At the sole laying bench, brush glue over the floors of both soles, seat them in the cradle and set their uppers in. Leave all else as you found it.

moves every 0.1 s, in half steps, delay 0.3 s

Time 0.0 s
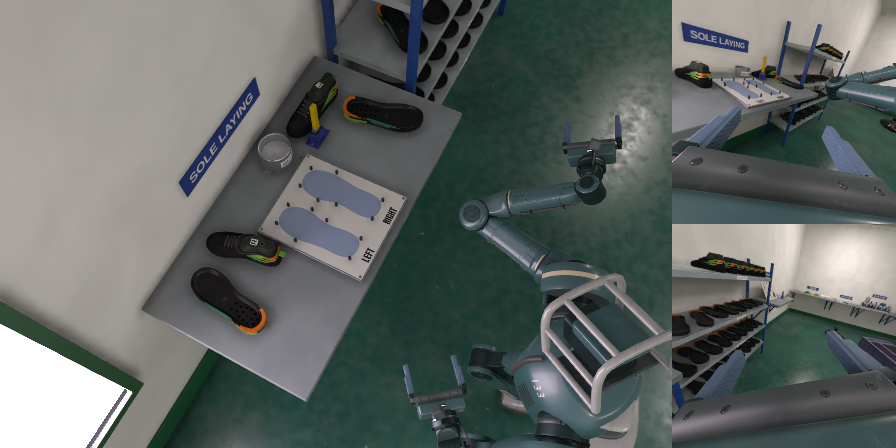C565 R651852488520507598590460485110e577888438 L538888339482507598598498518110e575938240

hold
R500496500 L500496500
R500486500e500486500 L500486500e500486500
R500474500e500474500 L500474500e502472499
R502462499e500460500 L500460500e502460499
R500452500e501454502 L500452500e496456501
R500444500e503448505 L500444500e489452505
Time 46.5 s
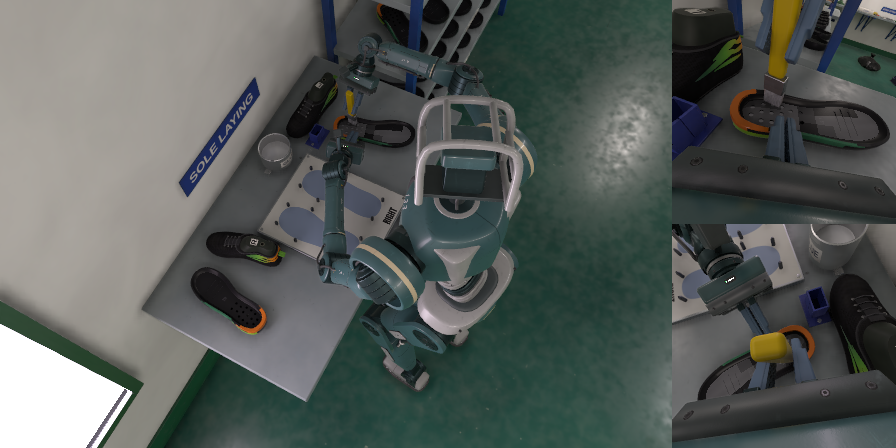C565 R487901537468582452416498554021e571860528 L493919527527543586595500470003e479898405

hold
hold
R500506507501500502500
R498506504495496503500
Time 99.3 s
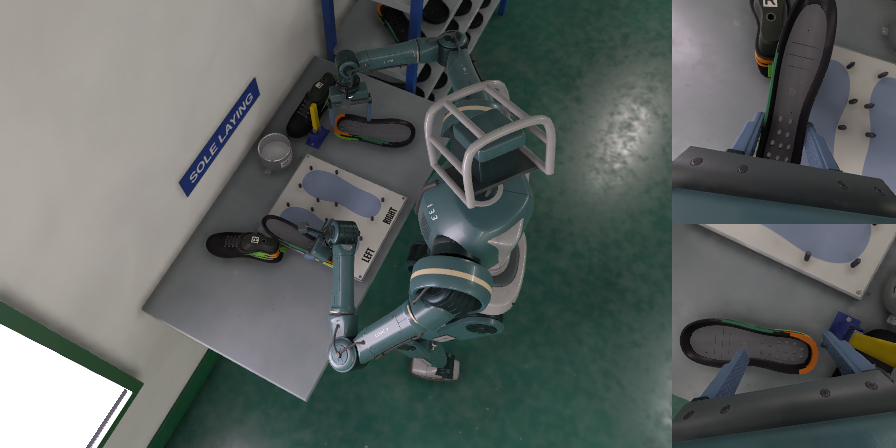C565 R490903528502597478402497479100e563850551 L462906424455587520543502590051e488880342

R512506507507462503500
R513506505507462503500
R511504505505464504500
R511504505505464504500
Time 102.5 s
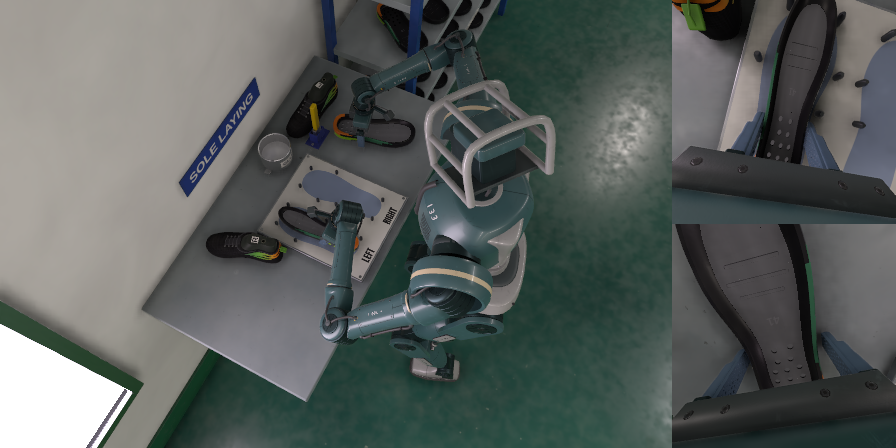C565 R500925533500600500476500403088e570850551 L471921441466593514543502590051e484879358

hold
hold
hold
hold
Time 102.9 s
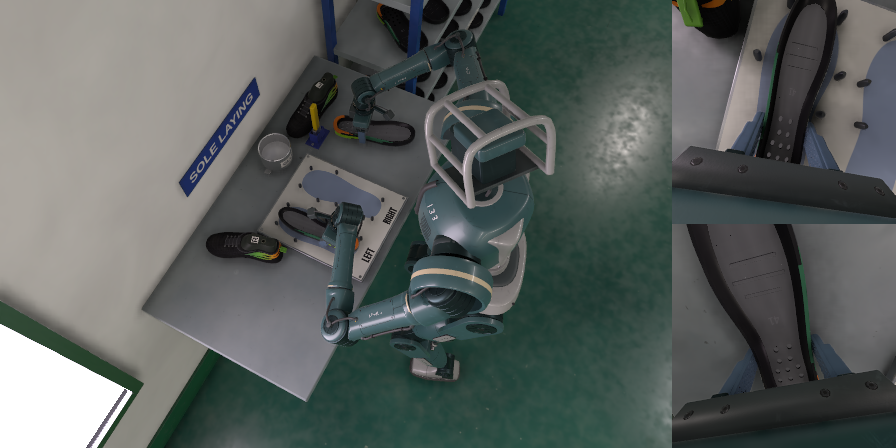C565 R500925533500600500476500403059e570850551 L471921441466593515543501590051e484879358

hold
R500482500 L500506500497500499540
R500462500 L500504500497500499540
R497450499 L500500500500500500537
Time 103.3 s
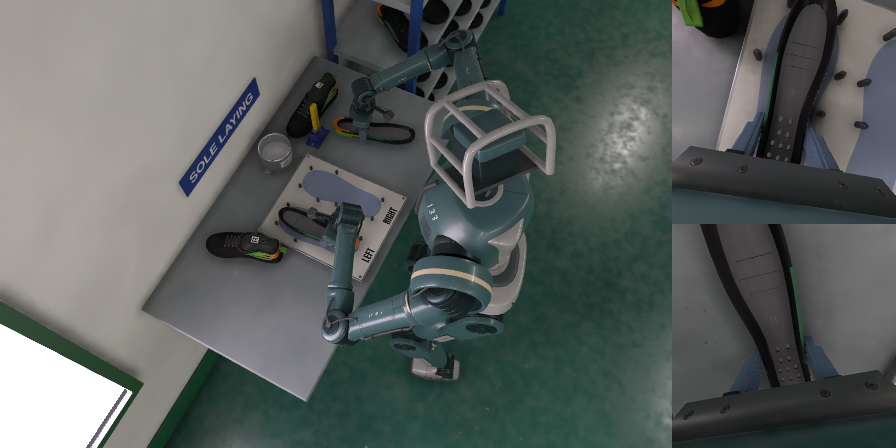C565 R500925533500600500476500403052e570850551 L471922441466593515543501590051e484879358

R500454500
R500470500 L499498498
R500488500
hold
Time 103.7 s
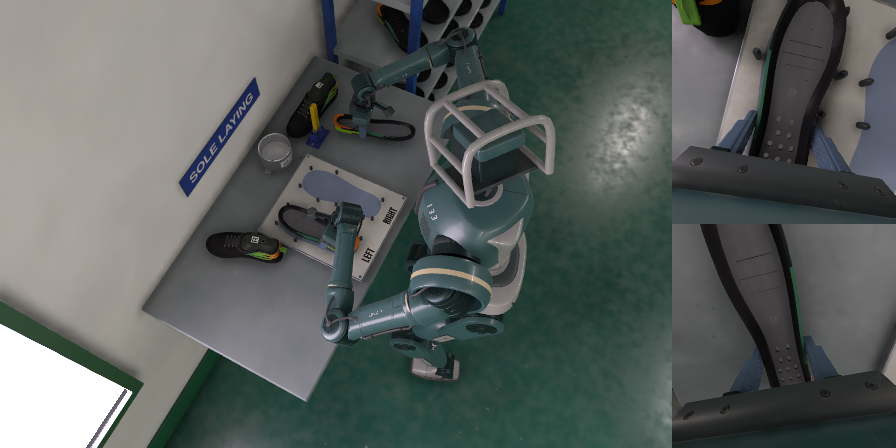C565 R500917532500600500476500403052e571847552 L471922441466593515543501590079e484879358

hold
hold
hold
R499498496502508499500 L503480501
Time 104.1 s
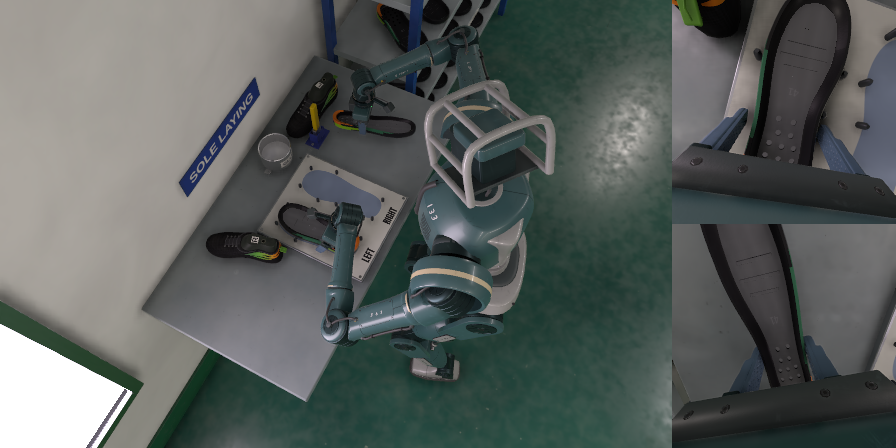C565 R500915532500600500476500403052e572847552 L471922440466593515543501590094e484879358

R500498493500518500500 L503458498500500500497
R499496488500528500500 L491434494501498502500
R498496487500534500500 L473422489501496502500e471452496
R498496482500536500500 L441428484502494503500e464436486
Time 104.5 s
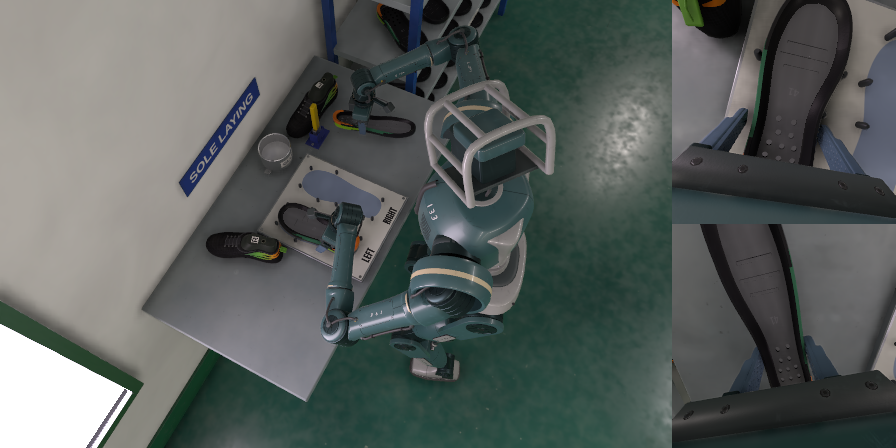C565 R500915532500600500473500404052e571847552 L471919440466593515543501590094e483878358

R498496482500538500500 L412440477502492506500
R498494482500538500500 L397452473502490506500
R499494484500538500500 L394460473504490507500
R499496484500538500500 L393470474504490507500
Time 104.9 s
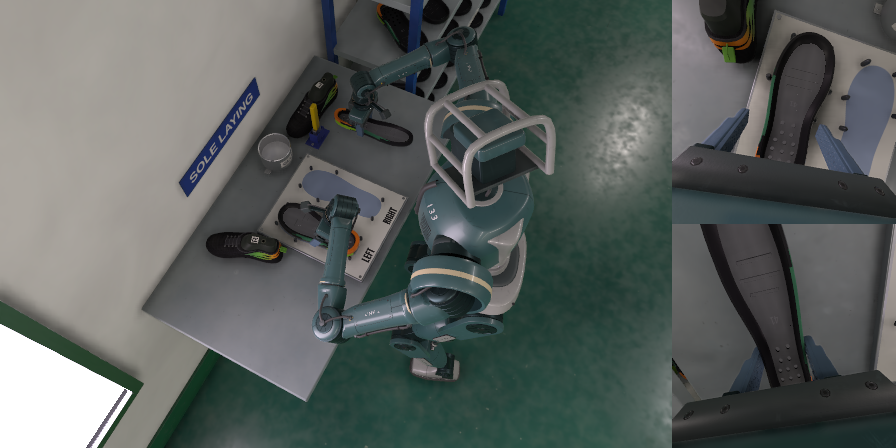C565 R499914529500600500450500413052e570848552 L463905438464592514540501592091e477867355

R498496482500538500500 L390476473504490509500
R498496482500538500500 L398484475503490508500
R499496484500538500500 L409490477503492508500
R499496484500538500500 L433494483502494506500
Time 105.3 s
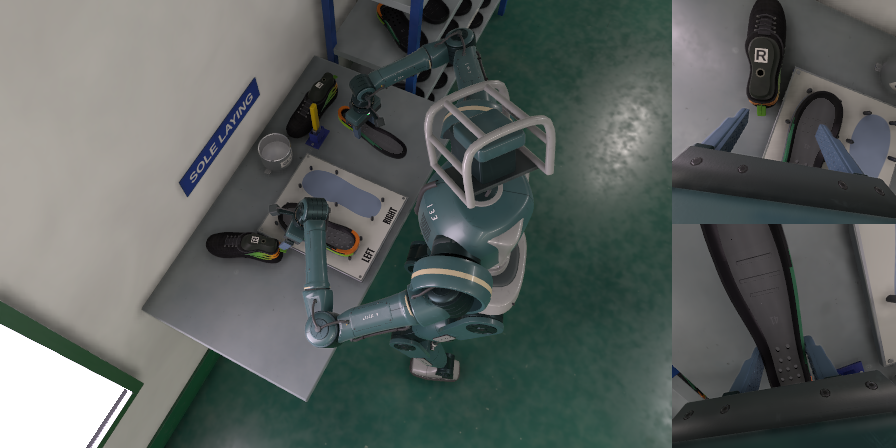C565 R499913526500600500428500431052e569849551 L441897432459590514533501594091e475861351

R499496484500538500500 L453498488501494504500
R500496483500538500500 L475498495
R500496483500538500500
R499494484498538501500 L500500500
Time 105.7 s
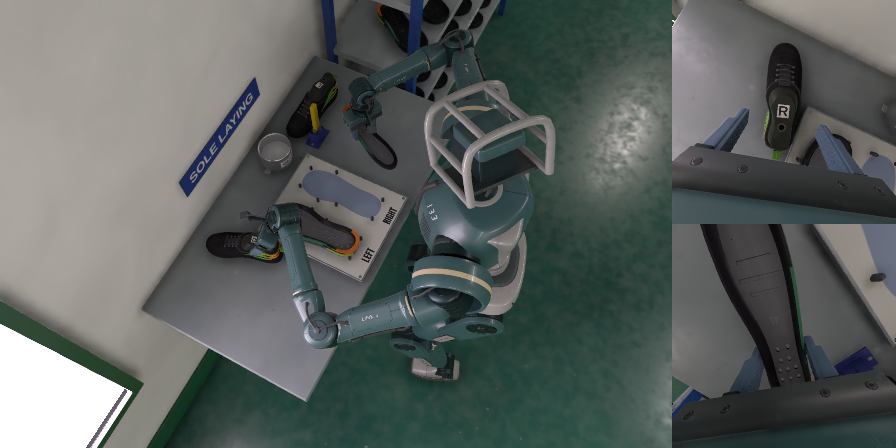C565 R499912522500600500410500456052e568850551 L423895428454588512527501596091e474859351

R498494482498538501500
R498496482500538500500
R499496484500538500500
R499496484501538502500
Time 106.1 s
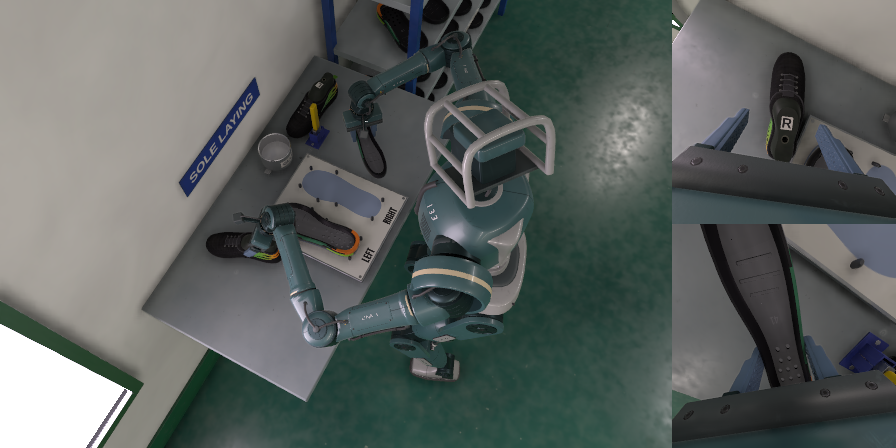C565 R498911518500600499401500483052e567851551 L421895428453588512527501596091e474859352

R499496484500538500500
R498496482500538500500
R498494482500538500500
R498494482500538500500e490498500
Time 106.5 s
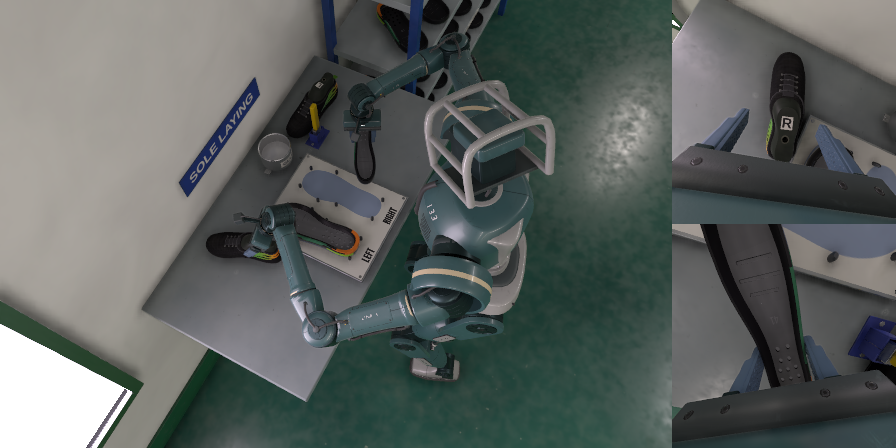C565 R498911515500600500400500507052e565852550 L422895428453588512527501596091e474859352

R499494484500538500500
R499496484500538500500
R499496484501538502500
R498496482499538503500
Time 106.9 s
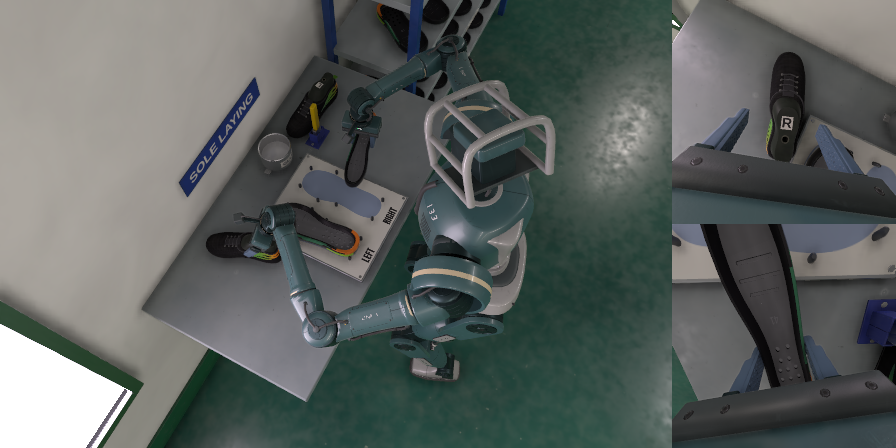C565 R498910512500600500406500534052e563853550 L422895428453588512527501596091e474859351

R498496482498538501500
R499496484500538500500
R499496484500538500500
R499494484500538500500
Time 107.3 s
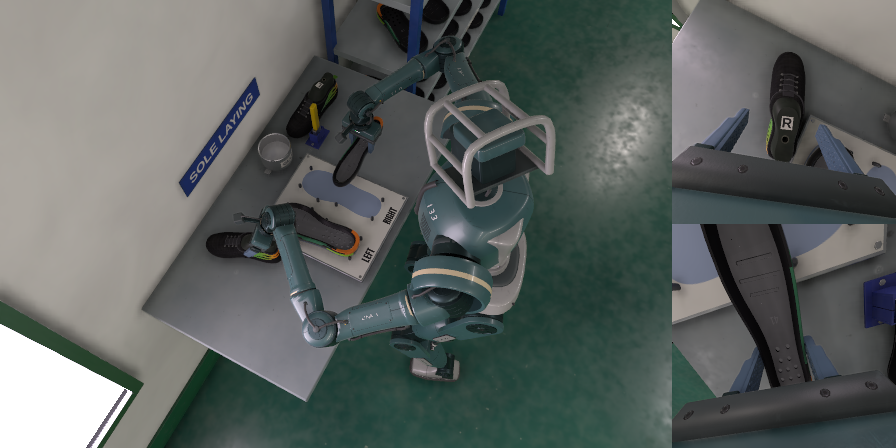C565 R498909508499600500419499559052e561854549 L422895428453588512527501596091e474859351

R498494482500538500500
R498496482501538502500
R499496484501538502500
R499496484500538500500
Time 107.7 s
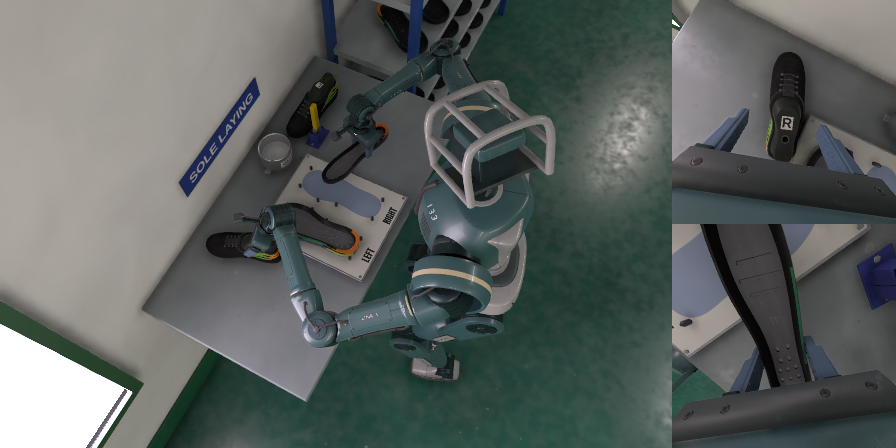C565 R497908505500600500439500579052e559856548 L422895428453588512527501596091e474859352

R498496482500538500500
R499496484500538500500
R499494484498538501500
R499494484499538503500
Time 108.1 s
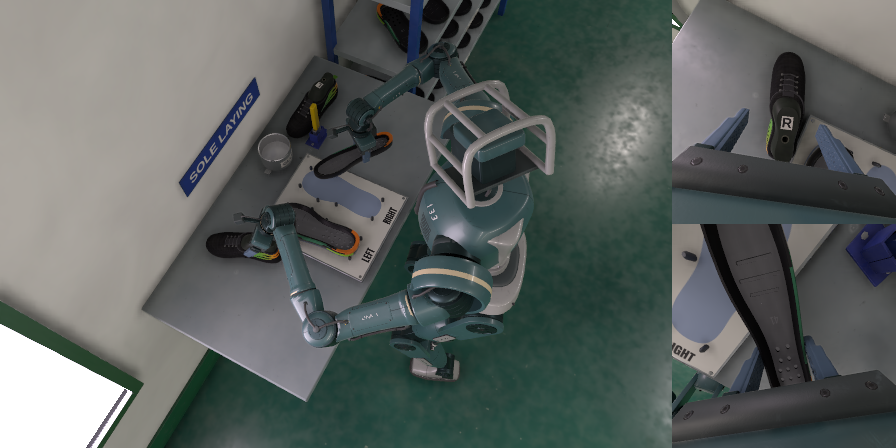C565 R497908501500600500466499594052e556858547 L422895428453588512527501596091e474859352

R499496484501538502500
R498496482500538500500
R498496482500538500500
R499496484500538500500
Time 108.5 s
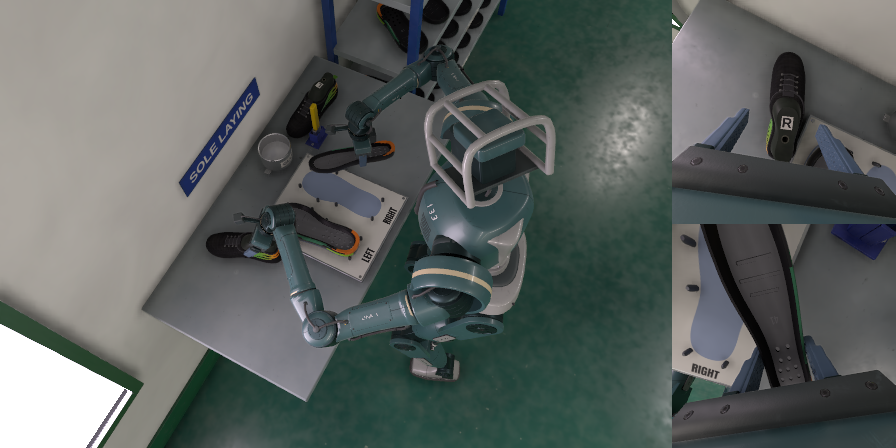C565 R497907498499600500490500599052e554860546 L422895428453588512527501596091e474859352

R499496484500538500500
R499494484500538500500
R499494484501538502500
R499496484501536502500
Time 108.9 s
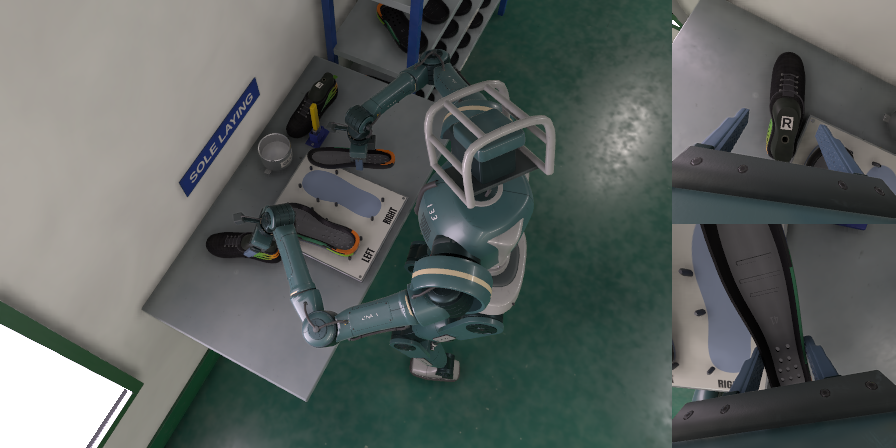C565 R496906494500600501518500598052e551862544 L422895428453588512527501596091e474859352

R498496487500530500500
R498496489500522500500
R500498493500516500500
R499500496500508500500
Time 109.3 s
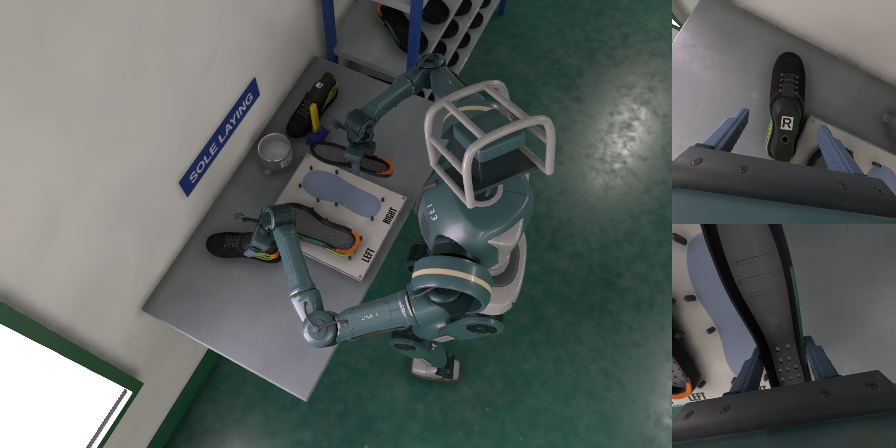C565 R496905491500600501543499590052e549864542 L422895428453588512527501596091e474859352

hold
hold
hold
R494502487 L496518505501496502500
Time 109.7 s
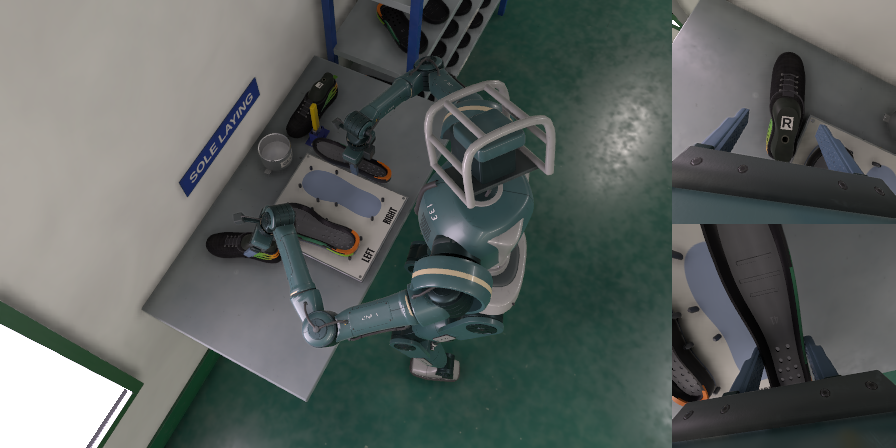C565 R496905490500600501552499586052e548865542 L422895428453588512527501596091e474859352

R488508472 L492536510503490501493
R479514454e458502480 L490552514502490499500
R472516444498500501500e449500474 L490554510500492500500
R470522438e448512465 L492554506500494500500
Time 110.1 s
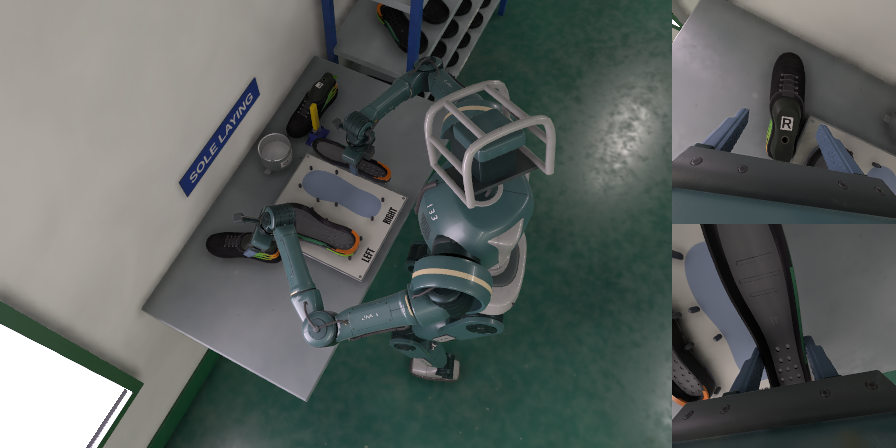C565 R495905488500600501551499586052e546866540 L421898428453587512525500597091e474860353

R473528443 L492548503
R481532462 L494542502
R492536481 L496534501
R498540494 L498520501
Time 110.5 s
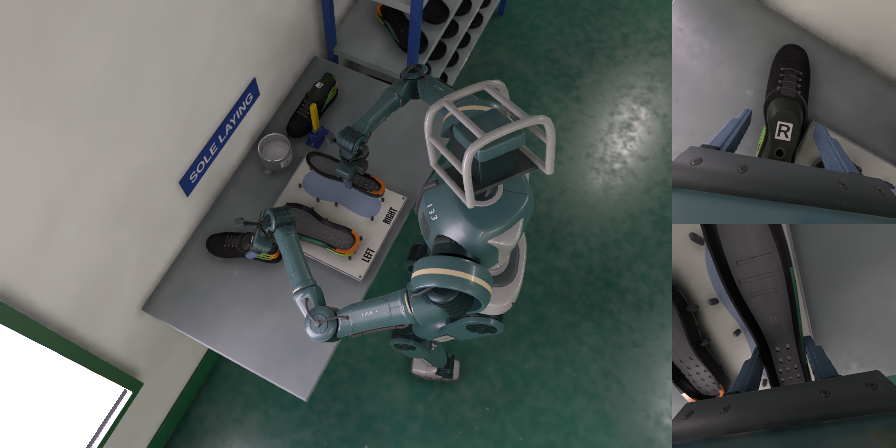C565 R489911475500600500552500586052e535868533 L419910430453588509519500598084e476865356

R500540500 L498508501500500500460
R500532500 L500502500500500500460
R500522500 L500500500500500500460
L500500500500500500460
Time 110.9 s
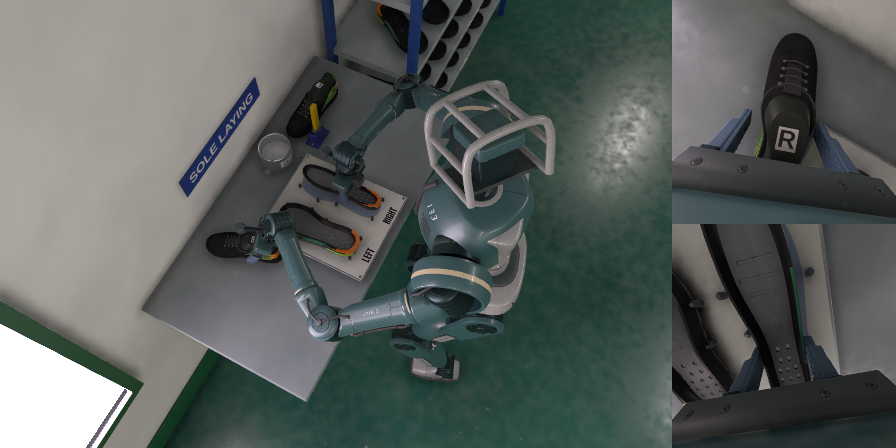C565 R488918472500600500552500586052e535872531 L418915430453588509519500598084e476867357

L499500498500500500490
L499500498500500500490
R501504502 L499500498500500500470
hold
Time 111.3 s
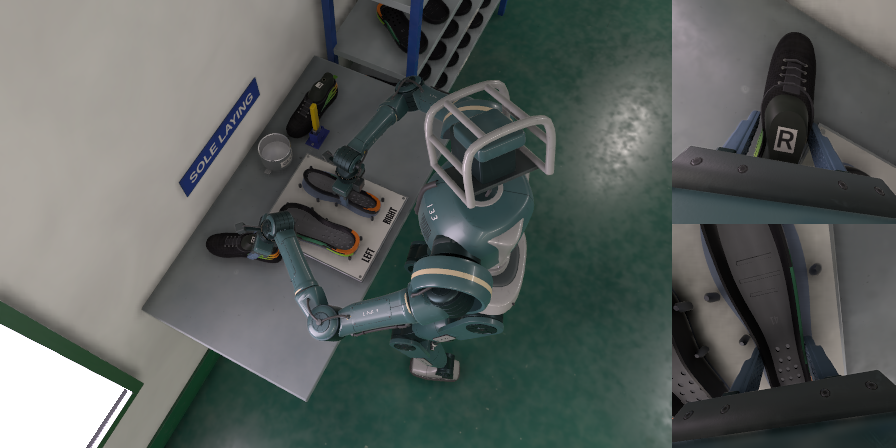C565 R488921472500600500552501586052e536873531 L418915430453588509519500598056e476867357

hold
hold
hold
hold
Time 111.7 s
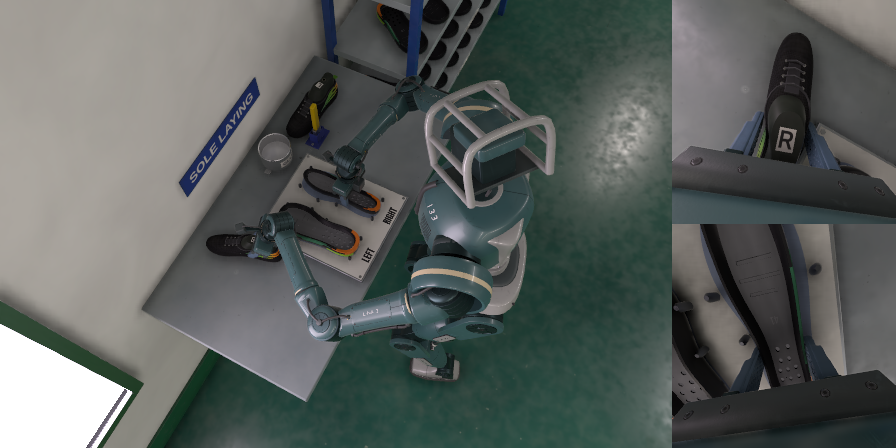C565 R488921472499600499552501586052e536873531 L418915430453588510519500598053e476867357

R501502502502500499540 L500480500
R501502502502500499540 L500462500
R502500499502500499540 L498444504
R502496499 L501444502
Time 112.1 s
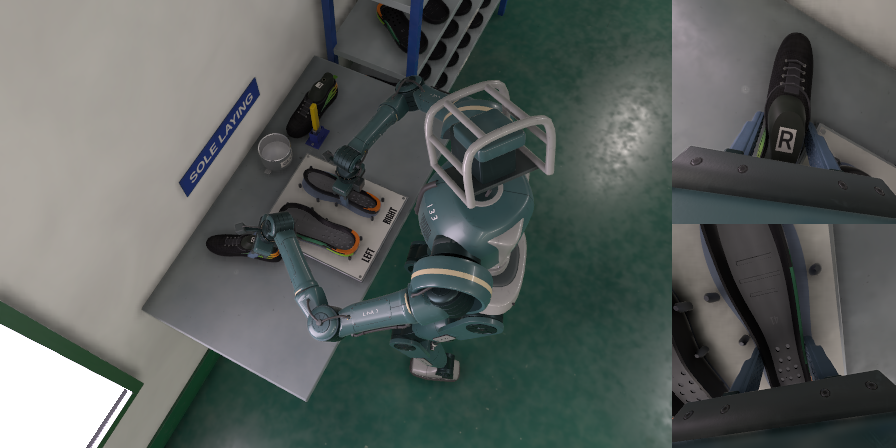C565 R488921473499600499552501586054e536873531 L418914430453588509519500598053e476866357

L501460502
hold
L501496502
hold
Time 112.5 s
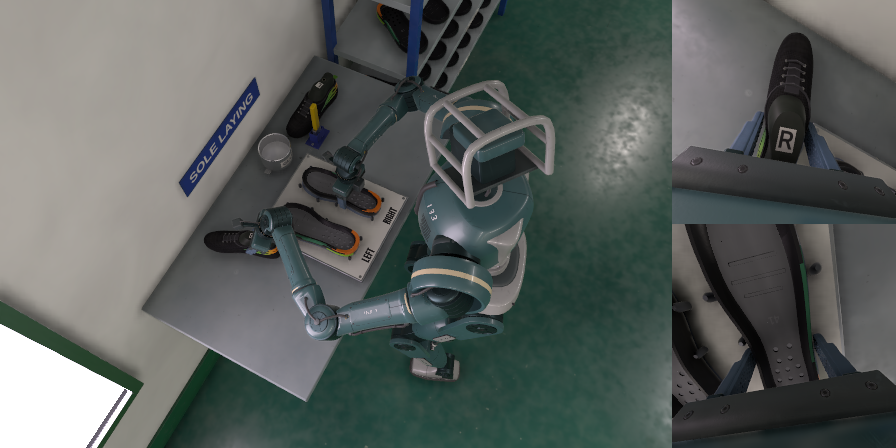C565 R488921472500600500552500586090e535873531 L418905430453588509519500598053e475862357

L500496500499500503500
hold
hold
hold
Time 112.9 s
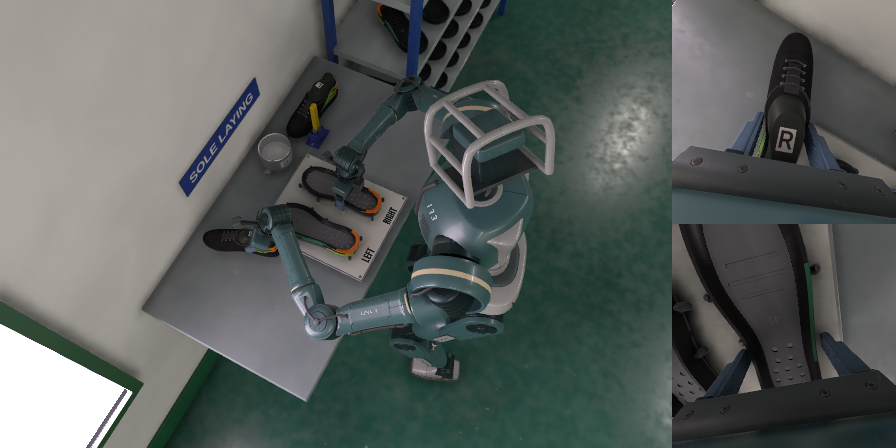C565 R488921473500600500552500586094e535873531 L418905430453588509519500598053e475862357

R500482500 L519486507501502502500
R501462502500498500497 L537476516501506502500
R497440514499494503500 L560464525501510502500
R493432529501488504500 L575460532499510503500
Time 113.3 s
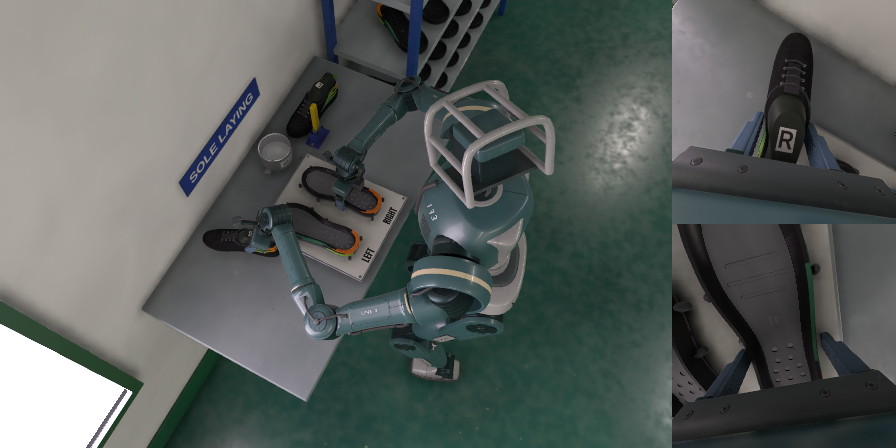C565 R488920473500600500552500586094e535872531 L419904431453588509519500598053e475862357

R488446549502478506500 L585458537499512503500
R482468566501470509500 L588464537500512500500
R480482574501466509500 L591472538500514500500
R480486577501464509500 L592480539500514500500
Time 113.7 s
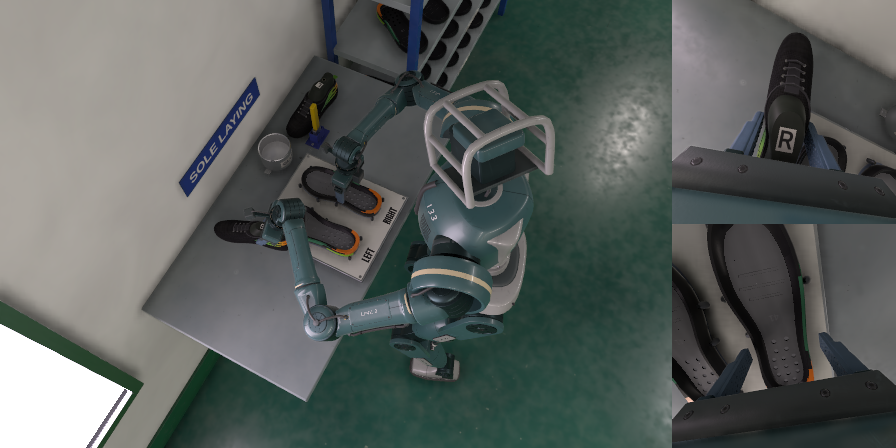C565 R487909477498600500546501589091e536866535 L431898436453587512525500597053e474862357

R481488576502464511500 L593486541501514502500
R481488576502466511500 L592488539501512502500e500500536
R481488576502466511500 L595490540498512501500e494482541
R480488574502466511500 L592490539498514501500e492476542
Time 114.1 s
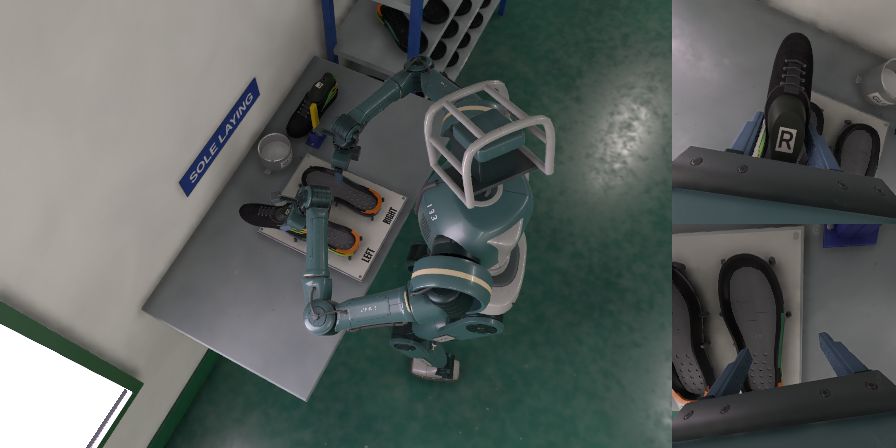C565 R483905492491600500522502597091e545860543 L450893443454587516535500594053e474862362

R480490574500466510500 L584492535500512500500e493474539
R480488574500464510500 L576492530500510500500e494476538
R482488573500464510500 L557492524501508502500e494472531
R482488573498464511500 L540494516501506502500e494468523
